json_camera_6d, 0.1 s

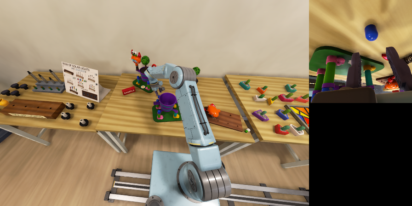R 26 -74 869, 26 73 63, 58 -64 50, 39. Base. Camera 692, 0 -63 -78
{"arm": {"position": [0.026, -0.074, 0.869], "rotation": [-0.771, -0.233, 0.592, 0.580, -0.640, 0.504], "gripper": 0.039}, "base": [0.000, 0.000, 0.000]}

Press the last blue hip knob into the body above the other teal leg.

{"arm": {"position": [0.027, -0.070, 0.875], "rotation": [-0.774, -0.234, 0.588, 0.577, -0.642, 0.505], "gripper": 0.039}, "base": [0.000, 0.000, 0.000]}
